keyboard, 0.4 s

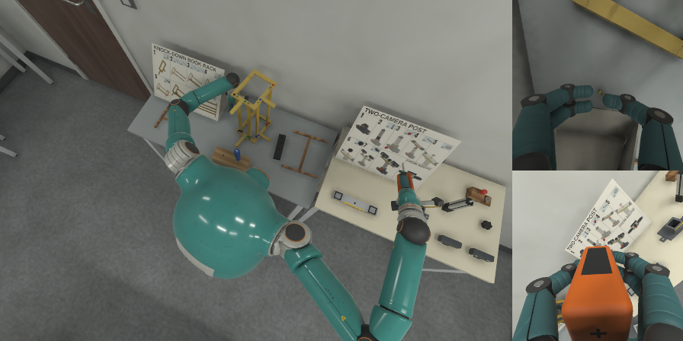R 499 804 240, 38 58 72, 40 60 -69, 35, tips 0 -26 145, 12 26 146, -12 26 146. L -115 1253 825, -4 100 2, -30 1 -96, 12, tips 0 15 129, 12 -14 130, -12 -14 130. Base. Camera 1295, 1 94 33, 100 -1 0

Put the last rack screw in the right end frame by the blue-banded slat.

R> x15 L> a8 f26 s1 e1
